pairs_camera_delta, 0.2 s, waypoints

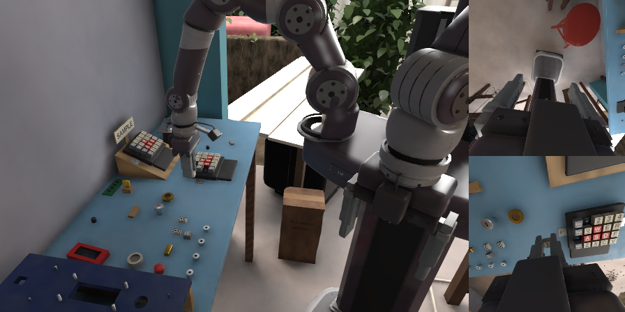R -129 42 920, 2 86 51, 20 -51 84, 17. L 202 121 435, 1 85 53, -72 -36 59, 94. Base. Camera 585, -1 -85 -53

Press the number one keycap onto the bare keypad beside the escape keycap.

R: position x=-2 y=-30 z=+52 rotation rx=+1.0 ry=-0.4 rz=+0.0 grip=-4 | L: position x=+0 y=+0 z=+0 rotation rx=-0.1 ry=+0.0 rz=+0.0 | base forward=+0 left=+0 turn_left=+0.0
